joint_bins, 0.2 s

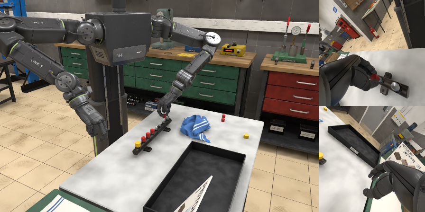R joints 2 99 -34 125 49 -26 43, 401 -362 176, 0 -1 -100, 97 25 -1, 31, tips 13 18 105, 20 61 105, 5 61 106, -8 34 55, -18 33 50. L joints 72 46 -115 121 83 -34 -40, 297 64 87, 0 0 -100, 30 95 0, 11, tips 12 -26 104, 20 -50 105, 5 -50 105, -8 -35 47, -18 -35 43. Torso joints 817. Base. Camera 1074 -710 603, -66 63 -40, 69 73 1

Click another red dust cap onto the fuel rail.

128 128 128 128 128 128 128 97 128 128 128 128 128 128 128 128 128 128 128 128 128 128 128 127 126 128 126 128 129 128 0 128 128 128 128 128 128 128 128 128 127 127 127 128 128 128 128 128 128 128
